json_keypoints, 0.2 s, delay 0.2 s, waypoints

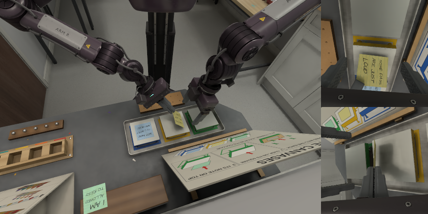R 435 33 902, 26 67 -70, 20 -74 -64, 0. L 447 104 911, 7 -25 -97, 97 26 0, 90. Base. Camera 772 -25 1415, -56 3 -83, 2 100 2
{"right": {"points": [404.7, -47.5, 986.1, 433.3, 40.3, 908.7, 437.4, 25.4, 895.9]}, "left": {"points": [438.6, 134.3, 1026.9, 500.0, 118.3, 911.0, 393.2, 89.9, 911.0]}, "base": [0.0, 0.0, 0.000]}

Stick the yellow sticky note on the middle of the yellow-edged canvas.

{"right": {"points": [404.7, -47.5, 984.0, 433.3, 40.4, 906.8, 437.4, 25.3, 893.8]}, "left": {"points": [443.6, 124.7, 1021.8, 498.1, 106.4, 905.9, 404.8, 81.7, 906.2]}, "base": [0.0, -0.3, 0.000]}
